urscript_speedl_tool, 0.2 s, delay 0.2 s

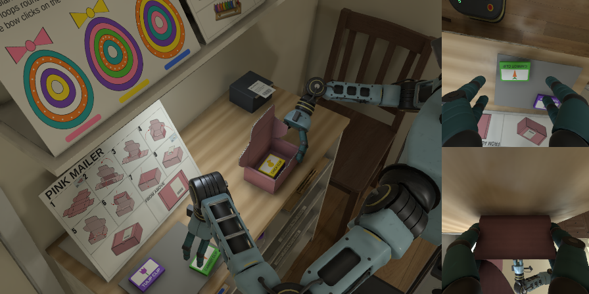R 195 1029 950, -46 58 -67, 82 0 -57, 102, tips 19 -59 132, 19 58 133, -19 59 132, -19 -61 132. L -46 960 574, -6 100 3, -47 0 -88, 95, tips 19 56 131, 19 -55 131, -19 -55 131, -19 55 131. Base. Camera 1066, 0 73 68, 100 1 0

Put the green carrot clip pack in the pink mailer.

speedl(in_tool([0.000, 0.000, 0.000, 0.00, 0.00, 0.00]), a=5) # right
rq_move(57) # right
set_thumb([0.000, 0.000, 0.000]) # right
set_index([0.000, 0.000, 0.000]) # right
set_middle([0.000, 0.000, 0.000]) # right
set_ring([0.000, 0.000, 0.000]) # right
speedl(in_tool([0.006, -0.002, 0.062, 0.00, 0.00, 0.00]), a=5) # left
rq_move(38) # left
set_thumb([0.000, 0.000, 0.000]) # left
set_index([0.000, 0.000, 0.000]) # left
set_middle([0.000, 0.000, 0.000]) # left
set_ring([0.000, 0.000, 0.000]) # left
set_base([0.000, 0.000, 0.00])
